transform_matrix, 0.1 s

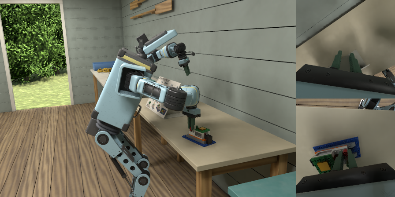R 393 -239 76, 0 0 -100, -51 86 0, 14. L 475 291 326, 31 0 -95, -47 -87 -15, 24. Base. Camera 100 -1708 615, 3 97 -23, 100 -4 -4
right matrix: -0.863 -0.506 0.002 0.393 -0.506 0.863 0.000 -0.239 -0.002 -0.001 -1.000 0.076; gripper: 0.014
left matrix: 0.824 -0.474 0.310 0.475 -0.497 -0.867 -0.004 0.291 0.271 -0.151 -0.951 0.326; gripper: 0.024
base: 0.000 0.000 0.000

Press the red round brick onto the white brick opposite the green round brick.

right matrix: -0.863 -0.505 0.000 0.392 -0.505 0.863 -0.001 -0.240 0.000 -0.001 -1.000 0.069; gripper: 0.000
left matrix: 0.824 -0.474 0.310 0.475 -0.498 -0.867 -0.003 0.291 0.271 -0.151 -0.951 0.326
